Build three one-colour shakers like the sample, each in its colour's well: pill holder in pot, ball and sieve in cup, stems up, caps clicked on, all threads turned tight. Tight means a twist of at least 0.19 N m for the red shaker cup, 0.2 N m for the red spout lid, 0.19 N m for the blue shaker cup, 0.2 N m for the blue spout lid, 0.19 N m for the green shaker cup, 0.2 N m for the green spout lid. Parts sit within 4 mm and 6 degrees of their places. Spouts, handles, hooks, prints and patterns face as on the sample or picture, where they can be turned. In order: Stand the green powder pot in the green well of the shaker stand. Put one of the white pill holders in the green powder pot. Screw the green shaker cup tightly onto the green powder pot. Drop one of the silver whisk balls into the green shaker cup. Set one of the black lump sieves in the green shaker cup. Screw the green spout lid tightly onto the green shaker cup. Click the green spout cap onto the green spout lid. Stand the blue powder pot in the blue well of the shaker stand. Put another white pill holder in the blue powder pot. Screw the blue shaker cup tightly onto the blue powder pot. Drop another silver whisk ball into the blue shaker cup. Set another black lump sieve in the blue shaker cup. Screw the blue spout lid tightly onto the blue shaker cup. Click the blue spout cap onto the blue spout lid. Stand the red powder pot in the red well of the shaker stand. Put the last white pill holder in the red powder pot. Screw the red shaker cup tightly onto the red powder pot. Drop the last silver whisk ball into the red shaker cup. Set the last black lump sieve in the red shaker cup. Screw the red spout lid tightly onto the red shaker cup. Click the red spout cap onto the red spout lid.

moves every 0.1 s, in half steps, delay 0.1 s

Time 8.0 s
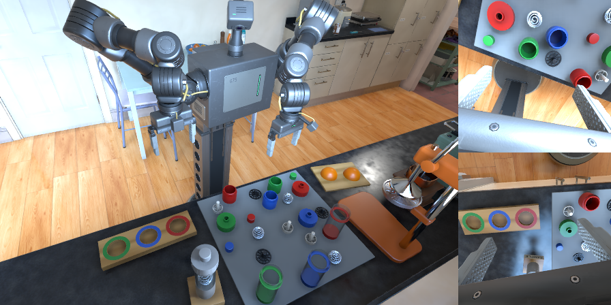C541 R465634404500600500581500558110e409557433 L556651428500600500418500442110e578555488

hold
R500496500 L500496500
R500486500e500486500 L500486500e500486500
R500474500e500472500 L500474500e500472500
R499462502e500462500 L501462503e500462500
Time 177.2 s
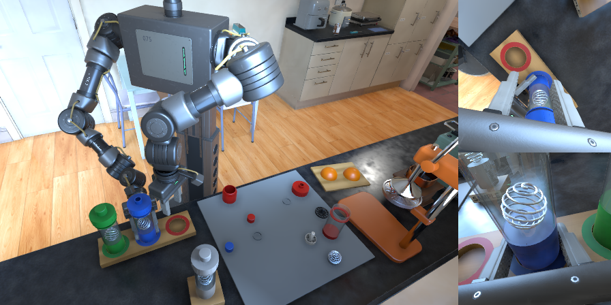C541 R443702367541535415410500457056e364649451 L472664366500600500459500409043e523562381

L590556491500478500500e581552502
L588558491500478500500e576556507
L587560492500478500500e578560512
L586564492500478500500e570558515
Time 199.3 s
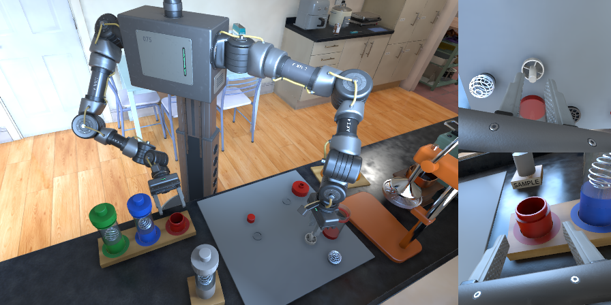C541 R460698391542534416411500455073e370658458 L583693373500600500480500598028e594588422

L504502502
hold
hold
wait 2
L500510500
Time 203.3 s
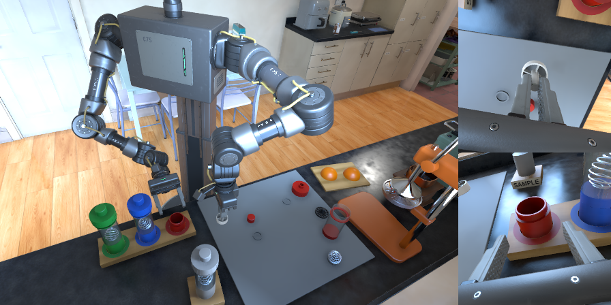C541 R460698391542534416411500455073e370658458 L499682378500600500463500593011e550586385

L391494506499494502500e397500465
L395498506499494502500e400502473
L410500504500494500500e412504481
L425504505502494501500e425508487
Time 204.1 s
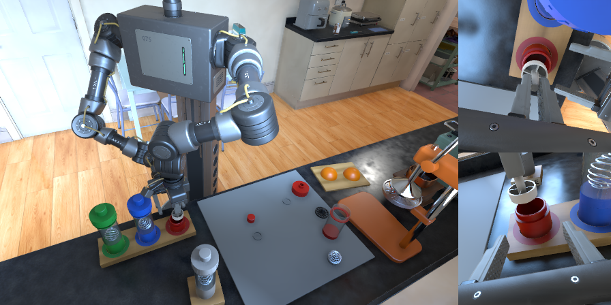C541 R460698391542534416411500455073e370657459 L466683380500600500455500589011e521588378

hold
L500500500500498500500
hold
L500500500500500500500
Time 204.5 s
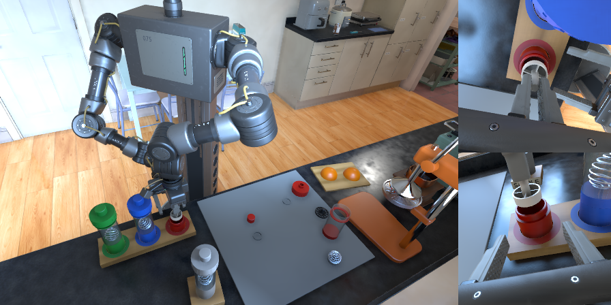C541 R460698391542534416411500455073e370657459 L465683380500600500454500589011e521589378

L500502500
L500508500
L500512500
L500514500
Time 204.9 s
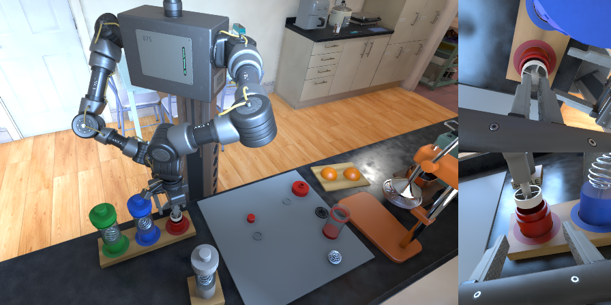C541 R460698391542534416411500455073e370657459 L465685380500600500454500589011e520590378

L500522500
L500538500
L500550500
L500552500
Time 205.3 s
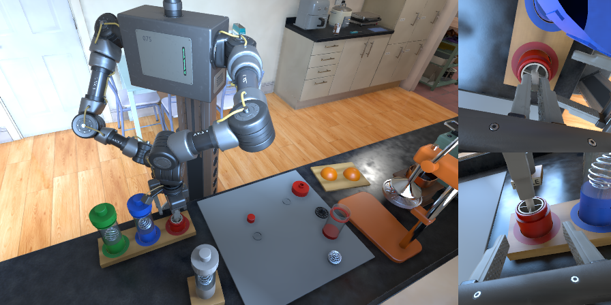C541 R460698391542534416411500455073e370657459 L465692380500600500454500589011e519595378

L500542500
L500526500
L500510500
hold
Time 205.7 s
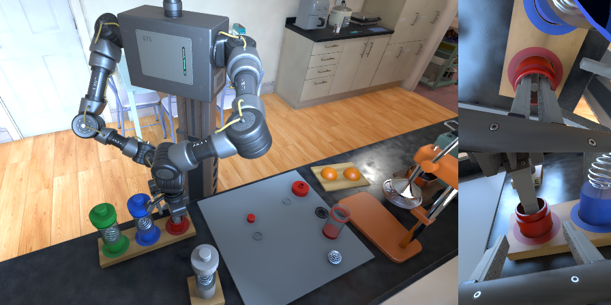C541 R460698391542534416411500455073e370657459 L465698380500600500454500589011e519599379

hold
L500500500500500500505
L500500500
hold
hold
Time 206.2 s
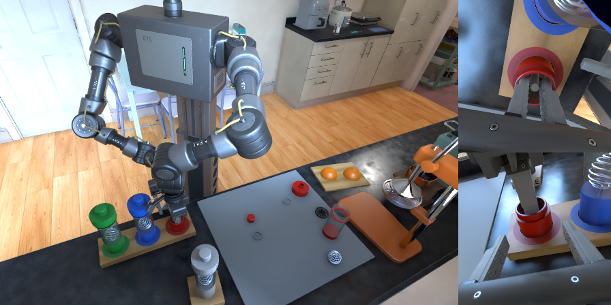C541 R460698391542534416411500455073e370657459 L465698380500600500454500589016e519600379

L499498502
L499484502500498500500
L502470501500496500500e502474496
L512464499500494500500
L526464501500494500540
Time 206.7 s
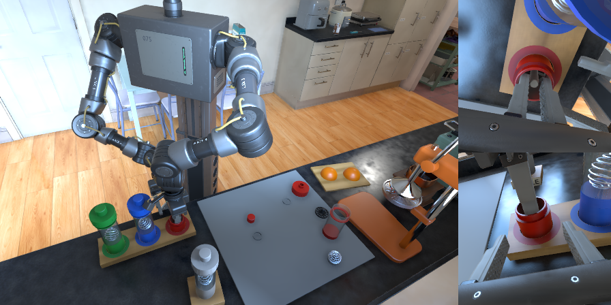C541 R460698391542534416411500455073e370657459 L466694380500600500452500588016e520595379

L552466502500494500540
L579470502500494500540
L597474501500496500540
L606476501500496500537
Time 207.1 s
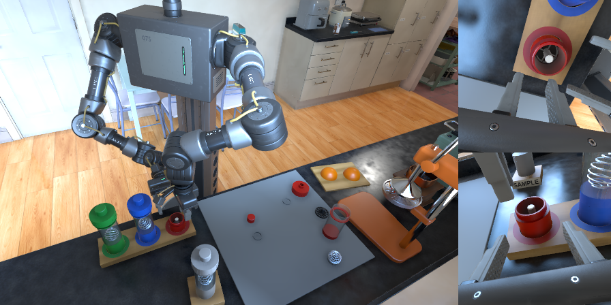C541 R460698391542534416411500455073e370657459 L478688380500600500449500586045e536591380

L611478503501494498500e608476533
L608480504501494498500e605478540
L608480504501494498500e601482548
L609480503500494500500e600484556
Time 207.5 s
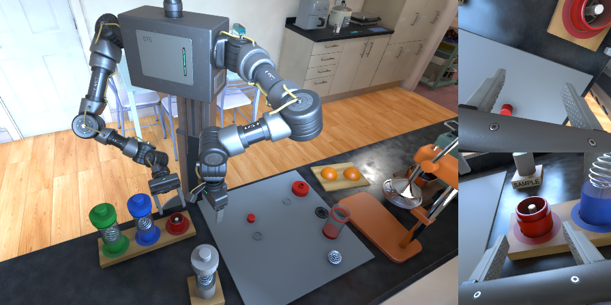C541 R460698391542534416411500455073e370657459 L502683381500600500445500584075e559586389

L609484503500496500500e594484559
L614484503500496500500
L609484503500494500500
L609484503501494498500
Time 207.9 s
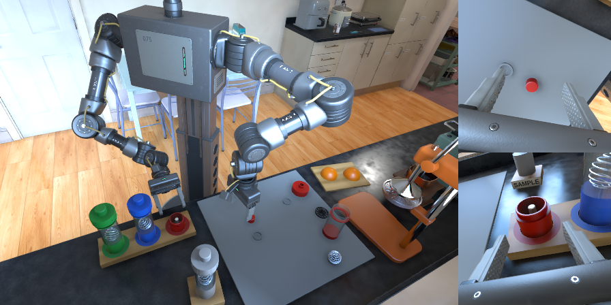C541 R460698391542534416411500455073e370657459 L526679381499600500442500582075e579584403

L609486503501494498500
L609486503500494500500
L610488501500494500500
L612488502
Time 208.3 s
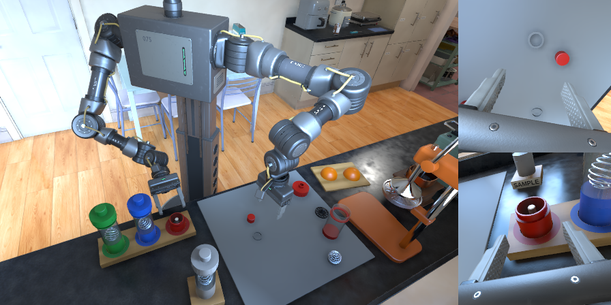C541 R460698391542534416411500455073e370657459 L549676381499600500439499579075e593584420

L609488503498496499500
L609488503498494499500
L609490503501494498500
L610490501501494498500
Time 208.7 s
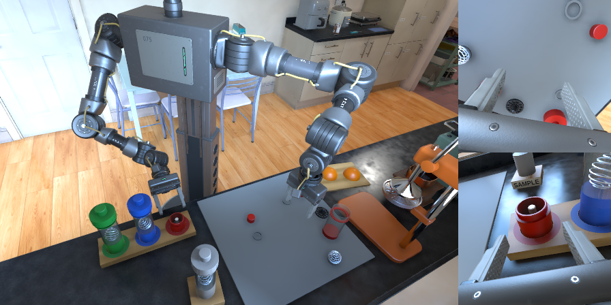C541 R460698391542534416411500455073e370657459 L573674381499600500436499577075e600585433

L606492501500494500500
L598496502498494499500
L582498503499494497500
L565498502501494498500
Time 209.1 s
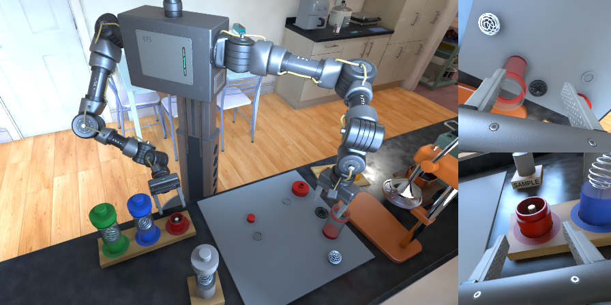C541 R460698391542534416411500455073e370657459 L595672382499600500433499574075e603586439

L547502500501494498500
L529504498
L513504500499498497500
hold
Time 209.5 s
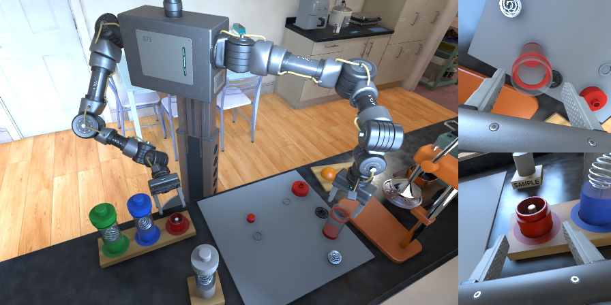C541 R460698391542534416411500455073e370657459 L604673382500600500430499572075e603586439

hold
L500498500
R501500498 L500500500
R507506486 L500510500
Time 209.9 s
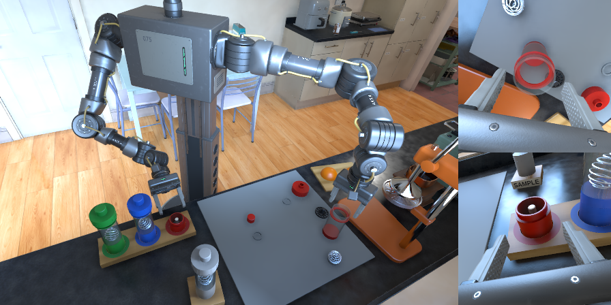C541 R460698391542534416411500455073e370657459 L604673382500600500430500571075e603586439

R514510469500498500500 L500520500
R524514454 L500528500
R527516447 L500530500499500502500
R523512456 L500524500
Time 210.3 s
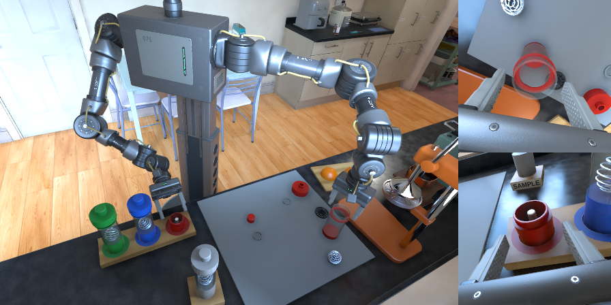C541 R464700384543534416411500454073e376656455 L604678382500600500430500572075e602586438

R514506469 L500514500
R507500486 L497506501
hold
R497500501
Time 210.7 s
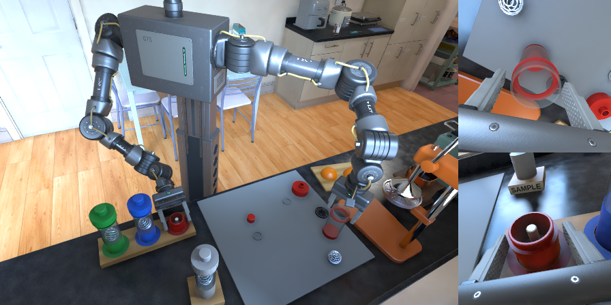C541 R467701378543534416411500454073e380656454 L604681382500600500430500571075e602587437

R498500499500500500475 L500498500500500500479
hold
hold
hold
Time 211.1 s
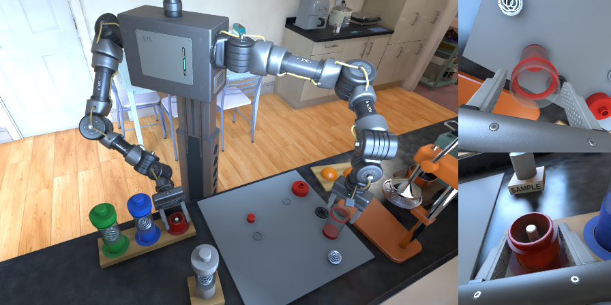C541 R467701378543534416411500454056e380656454 L604680382500600500430500571060e602587437

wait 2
R499500502500500500490 L499498502500500500493
L497488501500500500504
L494476499
L476472500500498500500
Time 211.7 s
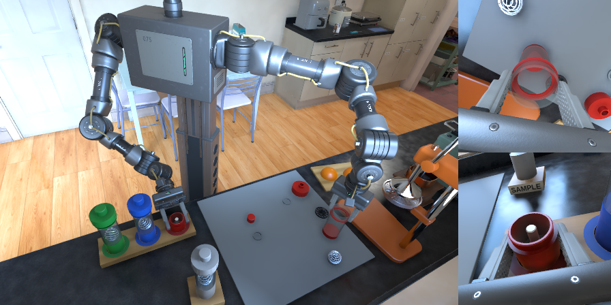C541 R467701378543534416411500454056e380656454 L604679382500600500430500571060e602586438

L453472500500494500500
L428474499501494498500
L408474499502494501500
L395476497502494501500
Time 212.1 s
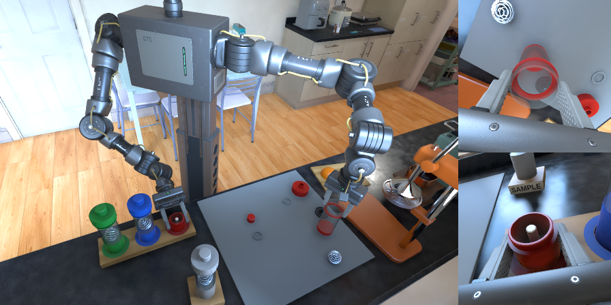C541 R467701378543534416411500454056e380656454 L593673382500600500428500569060e602586438

L391478497500494500500
L393480498500494500500
Re500498500 L394482499501494503500e477486454
L394484499502494501500
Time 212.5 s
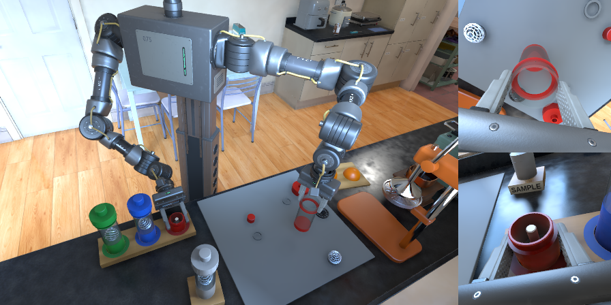C541 R467701378543534416411500454056e380656454 L570669381500600500424500565060e599584430

L392482496500494500500
L392486500502496501500
L388484498501496503500e453478431
L393486498499494502500e445470430
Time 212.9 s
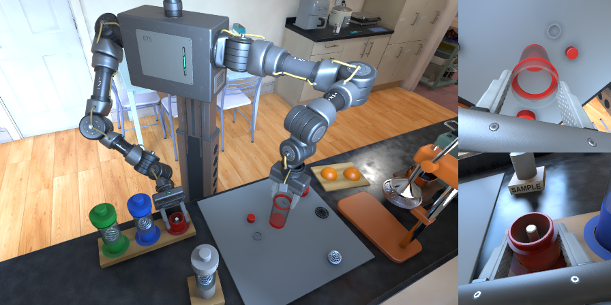C541 R467701378543534416411500454056e380655454 L547666381500600500422500563060e590580416

L393486498500494500500e436464426
L391486497502494501500e425464425
L393486498502494501500e419468429
L393488498500494500500e417476432
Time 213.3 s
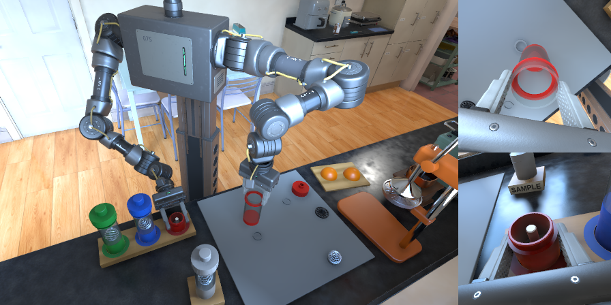C541 R467701378543534416411500454056e379656454 L524663381500600500419500559060e574573400

L391490497500494500500e409482435
L393492498500494500500e406484442
L393490498499494502500
L391492497499494502500
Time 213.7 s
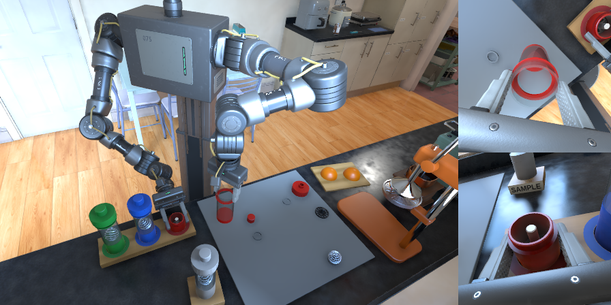C541 R467701378543534416411500455056e380656454 L501661381500600500417500555060e554569387

L394494499500494500500
L397496498500494500500
L406500498e407496476
L421504498499496502500e424500484
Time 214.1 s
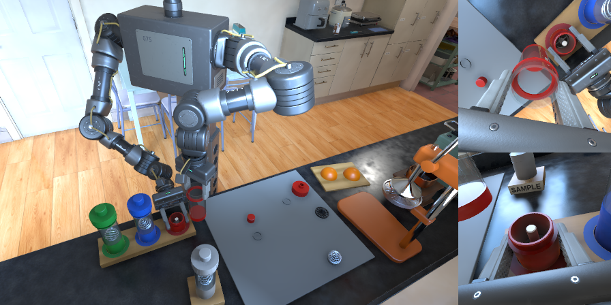C541 R467701378543534416411500454056e380656454 L478660380500600500414500551060e532569381

L436506499499494502500e439504489
L458508500500494500500e457506493
L476510500500494500500
L489508499
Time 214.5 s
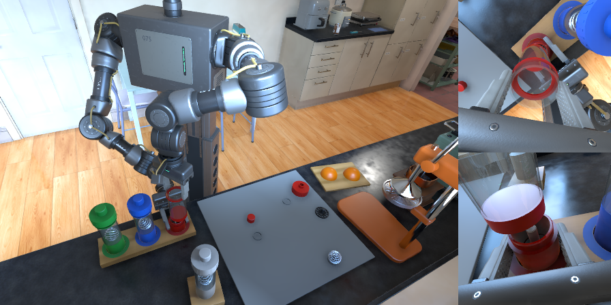C541 R467701378543534416411500454056e380656454 L466662380500600500412500548060e522570379

hold
hold
hold
L500508500500492500500
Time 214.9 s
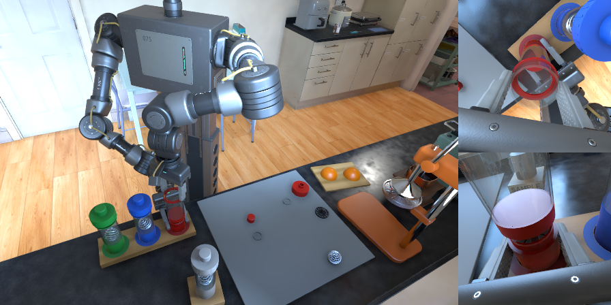C541 R467701378543534416411500454056e380656454 L466662380500600500412500547060e522570379

L499516502500488500500
L499514502500492500500
L500510500
L502508501
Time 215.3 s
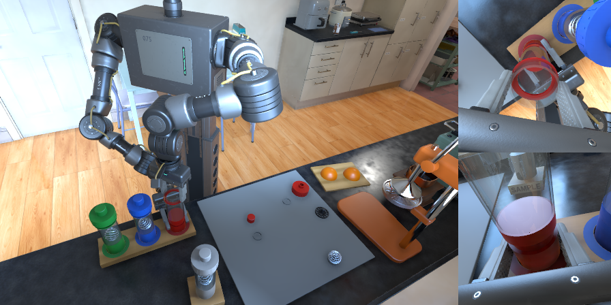C541 R467701378543534416411500454056e380656454 L465665380500600500409500542060e521572378

L502508501
L500506500
hold
hold
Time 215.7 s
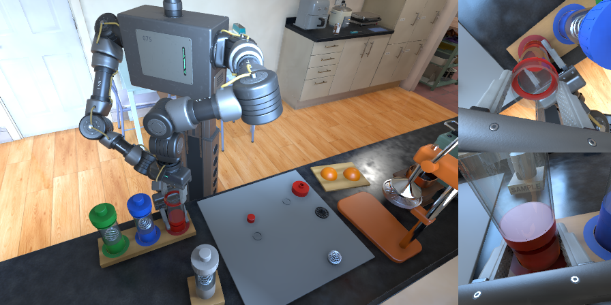C541 R467701378543534416411500454056e380656454 L465667380500600500409500542060e521574378

hold
L499504502
L500508500500504500500
L502506501500530500500
L502504501500560500500
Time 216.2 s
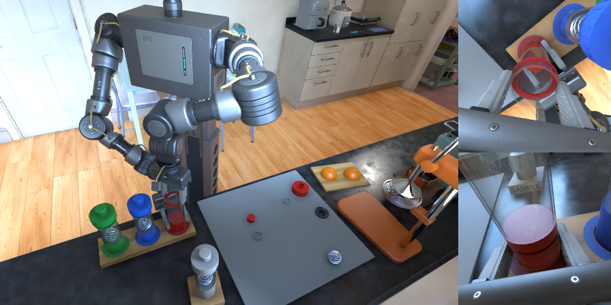C541 R467701378543534416411500455056e380655454 L465667380500600500411500545060e521574378

L502504501500586500500e497486501
L500504500500600500500
L500504500500606500500
L502504501500608500500
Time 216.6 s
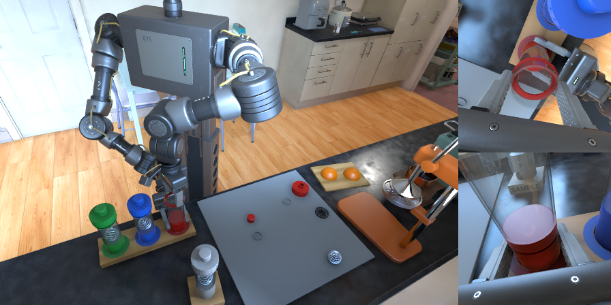C541 R467701378543534416411500455056e380656454 L465668381500600500455500589060e520571379

L502502501500608500500e497486501
L502502501500608500500
L501504503500608500500e490484502
L501502503500604500500
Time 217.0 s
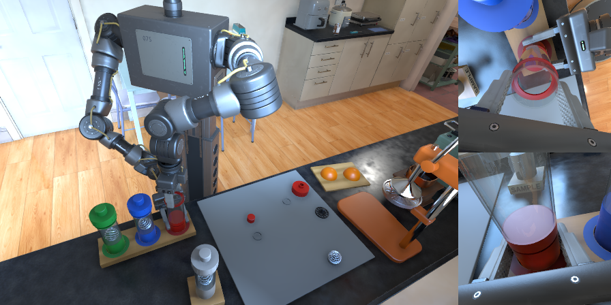C541 R467701378543534416411500455056e380656454 L466668381500600500532500595060e519568379

L502502501500604500500
L502502501500606500500
L500502500500606500500e490486502
R500500500500500500500 L500502500500606500500
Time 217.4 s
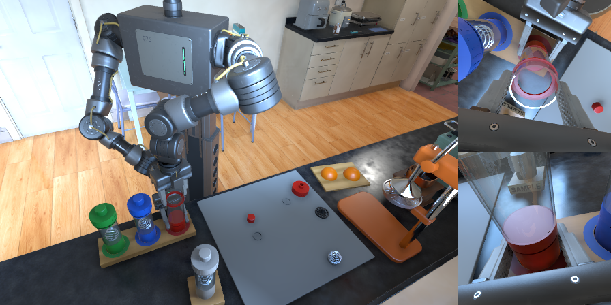C541 R467701378543534416411500454056e380656454 L466668381499600500589501546060e518566379

L500502500500606500500
L502502501500606500500e492486503
L502502501500606500500
L502502501500604500500e497496501
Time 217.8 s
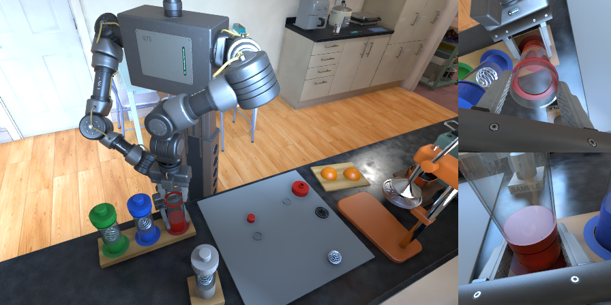C541 R467701378543534416411500454056e380656454 L466668381499600500595500469060e516563380

L500502500501604498500e501508498
L500502500501606498500
L502502501500604500500
L502502501500606500500
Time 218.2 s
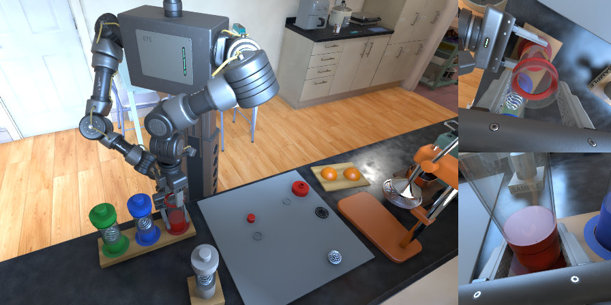C541 R467701378543534416411500454056e380656454 L466668381500600500547500412060e516563380

L500502500500608500500e501506498
L501502498501606498500
L501502498501588498500
L500502500500570500500
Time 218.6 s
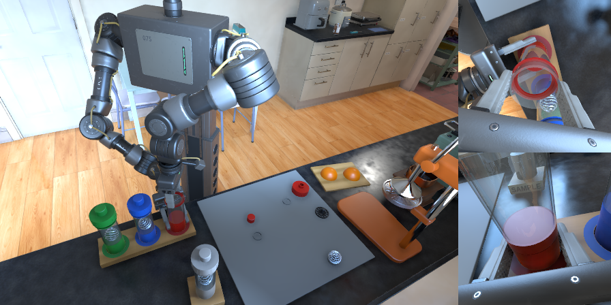C541 R467701378543534416411500454056e380655454 L466668381500600500472500404060e516563380

R498500499 L500502500500554500500
L500502500500542500500e505514498
L500502500500534500500
L502502501500532500500
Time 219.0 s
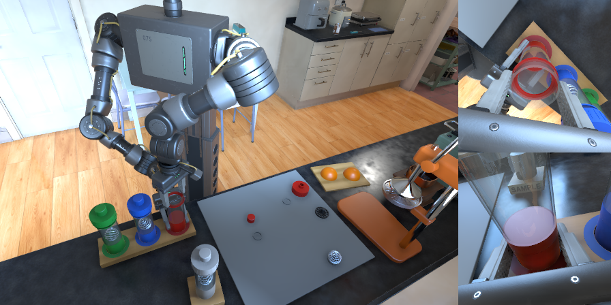C541 R467701378543534416411500455056e380656454 L466668381500600500439499421060e517564380

L502502501500534500500
L500502500501532498500
L500502500501524498500
L501502498501518498500
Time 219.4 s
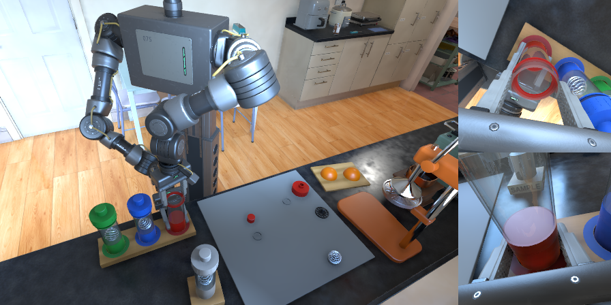C541 R467701378542534416411500455056e380656454 L466668381499600500423499436060e516564380

L502502501501514498500
L502502501500512500500
L502502501500512500500
R500500500500500500500 L500500500500500500500
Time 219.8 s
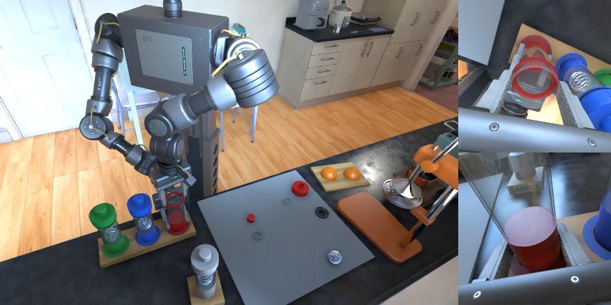C541 R466701378541534416410499456056e380656454 L466668381499600500418499442060e517563380

hold
hold
hold
hold
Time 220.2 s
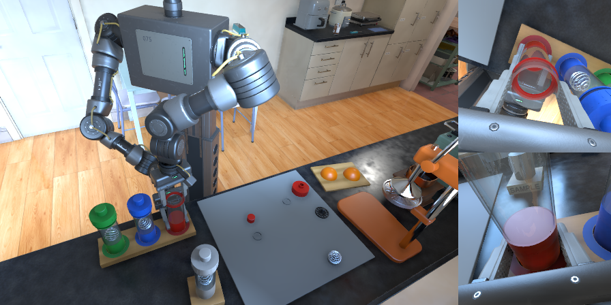C541 R466701378542534416410500456056e380656454 L466668381499600500419499442060e516563380

L500500500500504500500
L500500500500508500500
hold
hold
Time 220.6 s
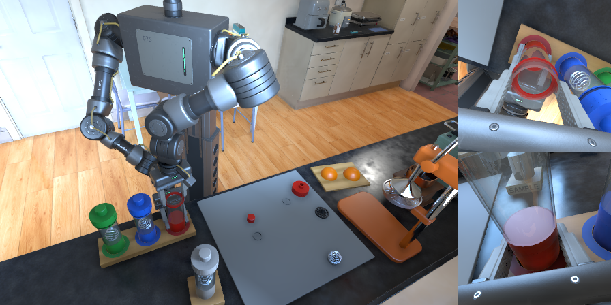C541 R466701378540534415410499457056e381656454 L465668381499600500418499443060e517563380

L500500500500504500510
L500500500500504500509
hold
hold
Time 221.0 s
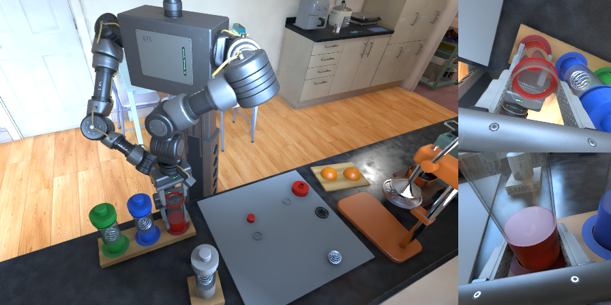C541 R467701378541534416410500456056e380656454 L466668381499600500417499444069e517563380

L500498500500500500500
L499484502501488498500
L502470501501478498500
L509462500501472498500
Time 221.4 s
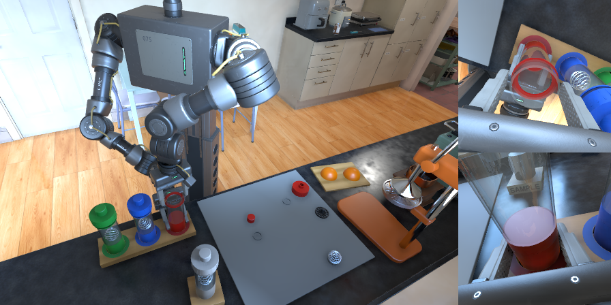C541 R466701378542534416410500456056e380656454 L466666381500600500420500440069e517561380

L521464497500470500486
L548474492500470500500
L577488487500470500500
L597500481500470500500
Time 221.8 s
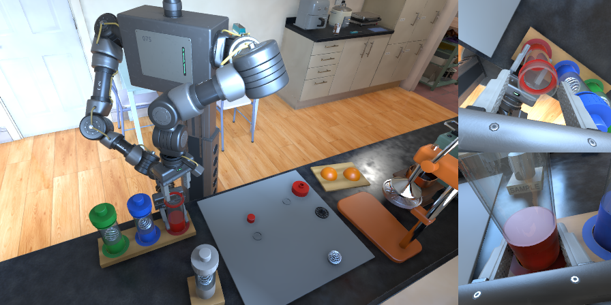C541 R466701378542534416410500456056e380656454 L473660379500600500435500424055e528558382

L610506481500470500500e611520521
L613512480500470500500e613530527
L610516481500472500500
L612518482501472498500
